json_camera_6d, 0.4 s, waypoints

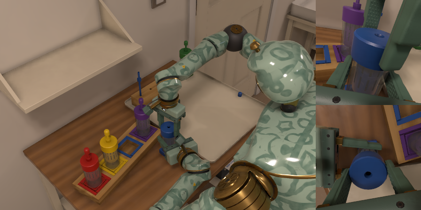R 39 82 1246, 3 75 66, -75 -42 51, 59. L 36 116 1286, -45 -46 76, 88 -34 32, 54. Base. Camera 1017, -4 -75 -66
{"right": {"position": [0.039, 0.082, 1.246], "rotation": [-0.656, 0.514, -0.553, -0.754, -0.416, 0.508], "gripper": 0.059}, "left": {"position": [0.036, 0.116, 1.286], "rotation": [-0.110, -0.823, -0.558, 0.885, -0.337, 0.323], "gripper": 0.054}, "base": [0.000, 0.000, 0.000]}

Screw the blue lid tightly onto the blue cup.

{"right": {"position": [0.040, 0.083, 1.246], "rotation": [-0.999, 0.029, 0.015, -0.008, -0.659, 0.752], "gripper": 0.055}, "left": {"position": [0.035, 0.117, 1.285], "rotation": [-0.129, -0.812, -0.569, 0.786, -0.434, 0.441], "gripper": 0.044}, "base": [0.000, 0.000, 0.000]}
